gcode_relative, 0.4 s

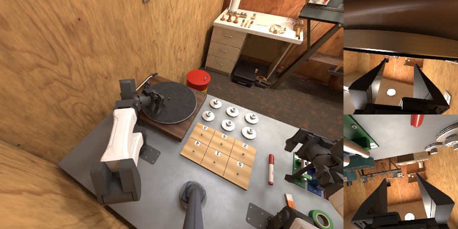R 359 -292 927, 89 6 -45, -7 100 -1, 75. L 278 322 927, 88 -28 -38, 34 93 9, 72. Camera -96 36 1456, 52 29 -81, 49 -87 0

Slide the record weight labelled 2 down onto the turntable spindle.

T2 G91 G1 X10.6 Y-22.4 Z6.3 A4.0 B7.1 C-4.7 S67.0
